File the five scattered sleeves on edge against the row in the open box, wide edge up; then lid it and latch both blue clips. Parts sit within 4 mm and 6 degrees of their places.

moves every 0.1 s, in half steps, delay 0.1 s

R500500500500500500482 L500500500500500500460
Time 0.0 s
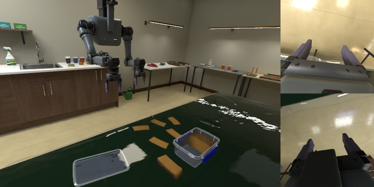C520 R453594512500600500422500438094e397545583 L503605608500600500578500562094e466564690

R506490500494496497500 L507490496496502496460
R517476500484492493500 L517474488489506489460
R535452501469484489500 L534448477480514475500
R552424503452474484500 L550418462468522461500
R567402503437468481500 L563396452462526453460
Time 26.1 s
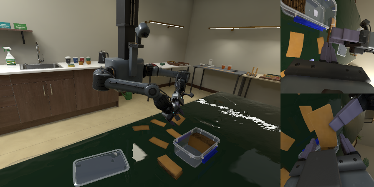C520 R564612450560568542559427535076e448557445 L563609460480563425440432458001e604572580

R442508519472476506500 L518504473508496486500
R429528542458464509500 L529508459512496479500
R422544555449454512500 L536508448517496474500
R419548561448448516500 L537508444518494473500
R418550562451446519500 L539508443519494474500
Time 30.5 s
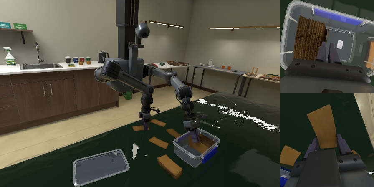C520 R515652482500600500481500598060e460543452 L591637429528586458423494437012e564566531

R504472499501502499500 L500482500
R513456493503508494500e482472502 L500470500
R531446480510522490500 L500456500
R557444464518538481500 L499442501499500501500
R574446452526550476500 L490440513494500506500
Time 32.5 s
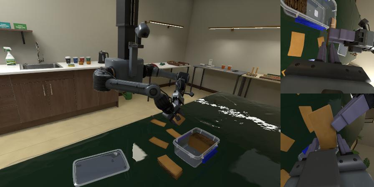C520 R565613451560568542559427534060e450558445 L563608461480564426439433458012e603579580

L500502497
hold
L500500500
L499500501499500501488
hold
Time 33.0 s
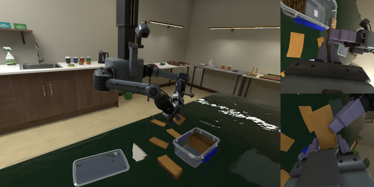C520 R565613451560568542559427535060e450558445 L563609460480564425439432458012e603579579

hold
hold
hold
hold
R500500500500500500516
hold
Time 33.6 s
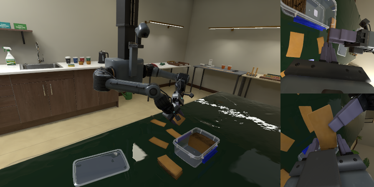C520 R565613451560568541559427535060e450558445 L563609460480563425440432459001e603580580

hold
hold
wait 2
R499498499
R493492496
R483488492499500501500 L503500497501500499500
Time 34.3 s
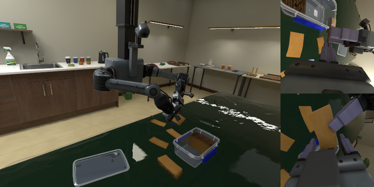C520 R565613451560568542559427535076e450558445 L563609460480563425440432459001e603580580

R469490486493498504500 L507502487506498494500
R457502484485494513500e489462503 L515504473508498489500
R446526487474488524500 L528508454512496479500
R442548494465484530500 L540510439518494470500
R438560495462482536500 L546510433521494467500
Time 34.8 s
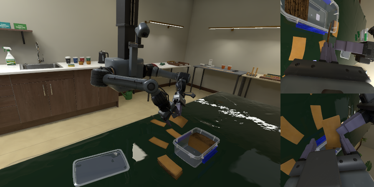C520 R556613447551578536564438546076e447551446 L567610454487569429434440454001e601575572

R433562494461480540500 L546510430524494467500
R433560494461478540500 L547510431524494467500
R438556495467478537500 L544508434522494469500
R450548497475484532500 L537508444521494473500
R460542498481488526500 L533508451521496476500e390458418
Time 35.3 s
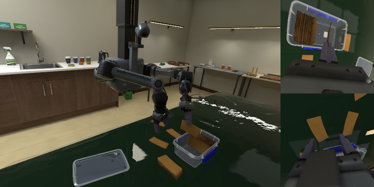C520 R538629446515598511566482573076e456541451 L579613435513583445424473441001e583562545

R472534498488490519500 L529506459517496480500e383470426
R484526499493494510500 L522500466511496486500e379490436
R494516500496498504500 L512498481507498490500
L504496493
R501502501
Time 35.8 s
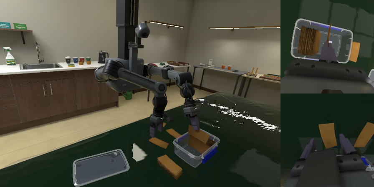C520 R532638445500600500562500579076e463542454 L586614426528586457423493436001e554556527

hold
hold
L499500499
L500502500
R501506501 L501508501
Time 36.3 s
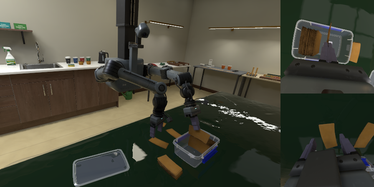C520 R532638445500600500562500579076e463542454 L586614426528586458423494436001e553556527

R501512501 L504520504
R500522500e506506500 L509538506
R500532500 L510552507
R499538501 L511558508
R499538501 L510560510
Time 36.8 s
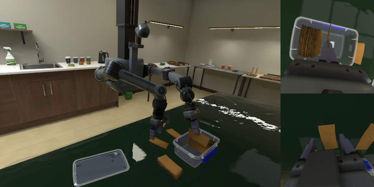C520 R532643445500600500562500579076e464544454 L587621427528586458423494436001e558560529

R500532500 L509556508
R500526500 L509548506
R500518500 L506536503
R500512500 L503524503
R500508500 L501514501
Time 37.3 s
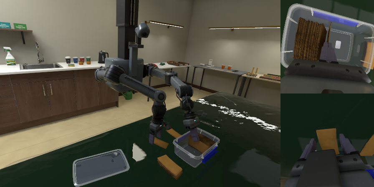C520 R532651446500600500562500579076e465548453 L590635429528586458423494436001e563567531

L501508501
R500502500
hold
R500502500500502500500
hold
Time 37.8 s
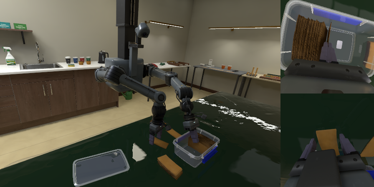C520 R532652446500600500562500579076e465549453 L590637429529586458423494436001e564568531

hold
R500502500500500500482 L500500500500500500511
hold
hold
hold
hold
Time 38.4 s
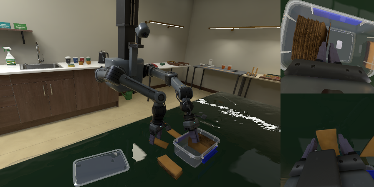C520 R532652446500600500562500578063e465549453 L590637429528586458423494436012e564568531

L500500500
R499500499 L500498500
R499492499 L500494500
R500482500 L500488500
R503466500501506499500 L500478500
R506456500503516497500 L500470500
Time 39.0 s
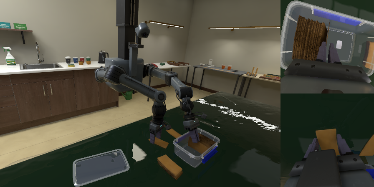C520 R532650446500600500563500578060e465548453 L590636429528586458423494436012e564567531

R513456501507538493500 L500464500
R520466503511560491500 L500464500
R524472504515574490500 L500462500
R528474505518580490500e479514488 L500460500
R530476504521584490500e479516488 L497460506499502501500
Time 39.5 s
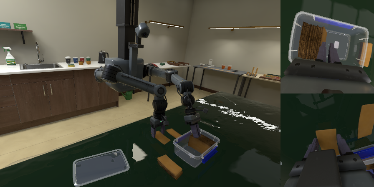C520 R536640446508599506589490545060e460548451 L590627429529586458423494436012e564562531

R528476505524584493500 L492466511496502504500
R528476505527584495500 L486474523492500509500
R528476505530582495500 L479478533489502514500
R528476505532580498500 L475480540486502517500
R530476504535580501500 L472482543486502517500
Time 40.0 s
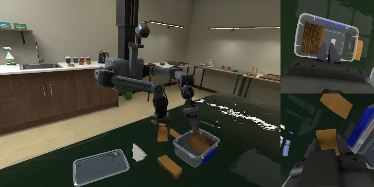C520 R544633447524596517592483465060e455554448 L587618433523585452423486438012e576558540

R528476505537580502500 L472482543486504517500
R527474504538578504500 L472482543485504519500
R527474504543576505500e493522496 L472484543486502520500
R530474504544576506500e494520494 L472482543488502519500
R530474504545574508500 L471482541488504519500e536524555
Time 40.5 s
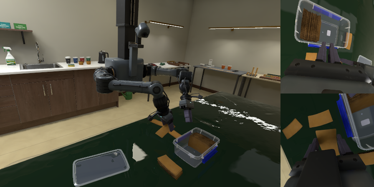C520 R551626449538588527543509410060e453561446 L579612445508580440426465443012e593562558

R528474505548570511500 L472480543488504519500e533532557
R526476505553570512500 L472482546489504520500e532530556
R528472505553568512500 L472476543488504519500e529518559
R527476501555566515500 L472484543488504519500
R527472504555562515500 L471482541489504520500
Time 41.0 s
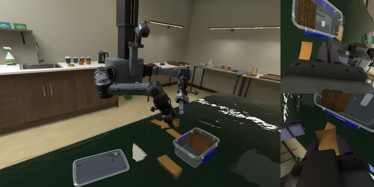C520 R559619450551578536477553418060e453569446 L572607457493572431432446450012e602568574

R524476504551554513500 L474484536490504519500
R520482503541542512500 L476490524492504514500
R511490500526526508500 L483502506494504509500
R506494500511512503500 L487514487497502506500
L491522478
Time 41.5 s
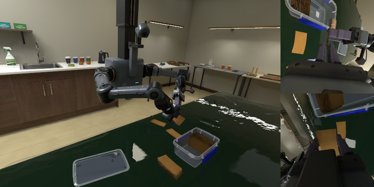C520 R565613451560569542442573464060e455575447 L565604465481564426439433458012e605573584

L491522475
L494516480
L497510489
hold
hold
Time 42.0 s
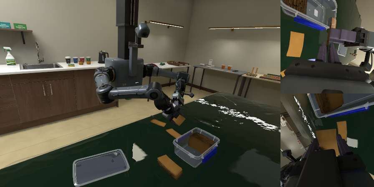C520 R565613450560568542441573466060e454575447 L563609460480564426440432458012e604576580

L500500500
hold
L500500500500500500488
hold
hold
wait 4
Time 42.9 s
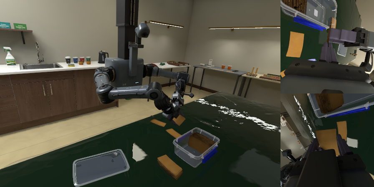C520 R565613450560568542441573465060e454575447 L563609460480564426440432458001e604576580

hold
R500500500500500500516
hold
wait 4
R496496499
R491490494
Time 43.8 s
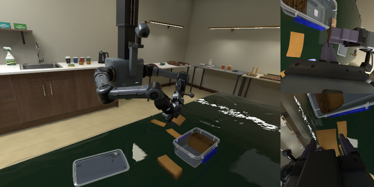C520 R565613450560568542441573465076e454575447 L563609460480564426440432458001e604576580

R480482486 L504502490501500496500
R466474481 L512504479504498490500
R452472475e459484488 L525506457512496481500
R443478473e450486488 L540510433521494470500
R439484471e446486487 L550510417526492461500
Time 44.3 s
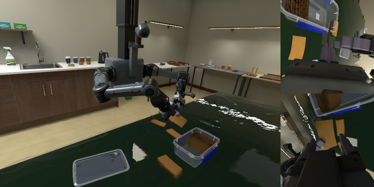C520 R558608447560568542441573466076e448573445 L566610455486568428436439454001e602573573

R437486473e440482492 L554510413528492460500
R442488477e448486494 L548510421528494463500e403436384
R452490481e459492496 L541510437525496468500e398438401
R459492485e466492498 L537508447521496473500e390452410
R464494488e469488498 L535502453518496476500e378470419
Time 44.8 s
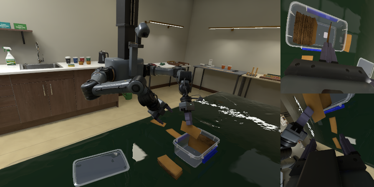C520 R542604440560568541441573466076e434570442 L579613434514584447424475440001e580557543

R472496489e475486500 L526504461515496481500e374494429
R480496492e482488499 L517498474510498487500
L507496487
hold
hold
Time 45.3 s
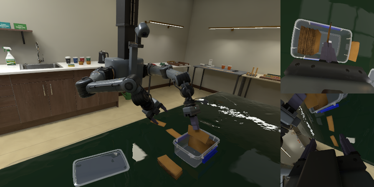C520 R535602437560568542441573465076e428567442 L585613425527586458423493437001e553554527

hold
L500510500
L503522503
L509538508
L513550510
